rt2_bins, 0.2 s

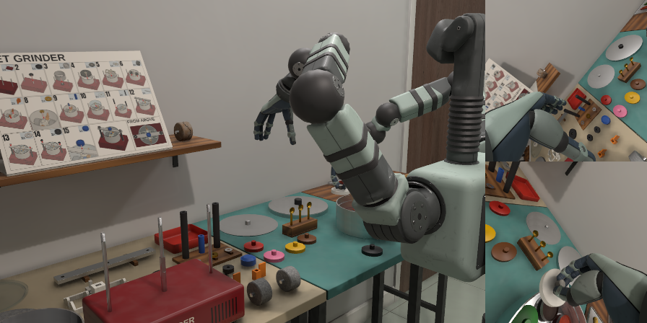R 497 -157 157, 0 0 -100, 99 12 0, 7, tips 13 30 104, 20 49 105, 5 49 105, -8 35 47. L 401 211 369, 0 0 -100, -100 0 0, 81, tips 13 10 103, 18 -89 104, 3 -89 105, -11 -90 102. Base. Camera -404 984 573, 75 -62 -23, -64 -77 -2

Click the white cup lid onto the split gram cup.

0 114 93 124 128 128 128 255 128 128 128 128 128 128 128 128 128 128 128 128 128 128 128 128 128 128 0 128 128 128 128 128 128 128 128 128 128 128 128 128 128 128
